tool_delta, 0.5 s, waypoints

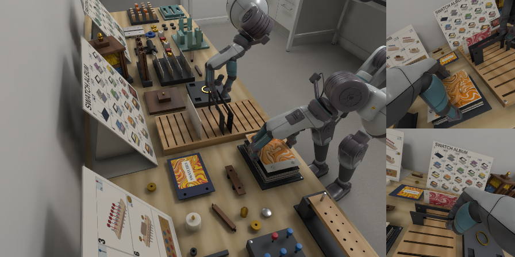R 89 543 776, 0 95 -31, -100 -3 -8, 0, tips 21 45 153, 24 72 155, 9 55 92. L 230 589 556, -8 99 12, 95 4 30, 98, tips 22 1 153, 30 -118 154, 6 -116 154. Base. Camera 650, 0 67 74, 100 1 0

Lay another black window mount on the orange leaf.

R500500500500500500501t500504500i500495500m500500499 L499500506500501500485t499490501i500508501m500502500 B500500500
